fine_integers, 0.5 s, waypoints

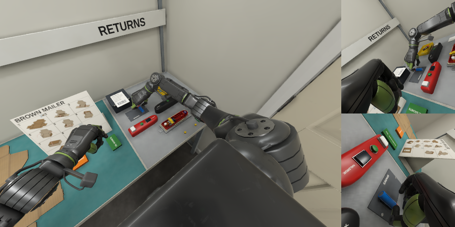R 593 -205 30, 34 10 -94, -1 100 10, 17, tips 17 24 106, 17 69 107, 6 43 74, -10 40 66, -22 39 60. L 406 15 180, 33 -35 -88, -63 61 -48, 0, tips 21 -44 80, 17 -47 124, 6 -44 74, -10 -40 66, -22 -38 60. Base. Head -39 52. Camera 82 -48 594, 48 -39 -78, -62 -78 0
59295,-20493,2994,73,27929,1408,1701,1700,2420,10606,1719,6906,10732,643,4335,7419,-991,3987,6584,-2164,3870,5982,40555,1510,18018,-11205,26538,-6897,0,2095,-4379,8044,1725,-4741,12440,611,-4353,7405,-1013,-4025,6606,-2207,-3846,5993,0,0,0,-6725,9000

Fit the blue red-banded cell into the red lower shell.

59374,-20534,538,189,27950,1401,1747,1700,2520,10606,1719,6806,10732,644,4336,7429,-996,3984,6574,-2143,3867,5990,40555,1497,18030,-11207,26541,-6906,0,2119,-4428,8053,1697,-4813,12489,603,-4328,7426,-1012,-4026,6597,-2231,-3897,6066,2,-1,-1,-6721,9000
